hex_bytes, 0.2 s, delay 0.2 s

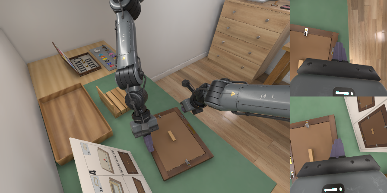R 5 559 264, 21 85 -49, -92 1 -39, 0. L 177 560 461, -18 88 43, 92 0 39, 0. Base. Camera 618, -2 72 70, 100 2 0

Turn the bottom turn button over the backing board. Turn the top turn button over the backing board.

7C57EA865800800800FFB7CF7E58627F3800819FFF800800800
